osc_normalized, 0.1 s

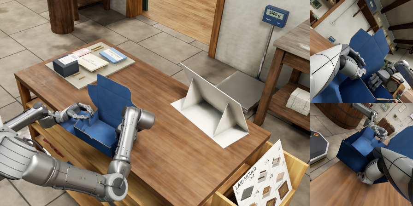R 622 -122 23, 7 0 -100, -23 97 -1, 5, tips 17 42 131, 24 63 134, 6 63 133, -11 65 131. L 574 97 91, 20 -98 3, -92 -20 -35, 7, tips 17 -43 133, 25 -66 135, 7 -66 135, -10 -70 132. Base. Camera -127 -976 1189, 58 52 -63, 69 -72 5

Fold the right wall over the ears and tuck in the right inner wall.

[-0.002, -0.009, 0.009, 0.000, 0.000, 0.000, 1.00, 0.000, 0.013, -0.006, -0.004, -0.007, -0.005, 0.000, 0.000, 0.000, 0.000, 0.000, 0.000, 0.000, 0.000, 0.000, 0.000, 0.000, 0.000, 0.73, 0.000, 0.000, 0.000, 0.000, 0.000, 0.000, 0.000, 0.000, 0.000, 0.000, 0.000, 0.000, 0.000, 0.001, 0.001]
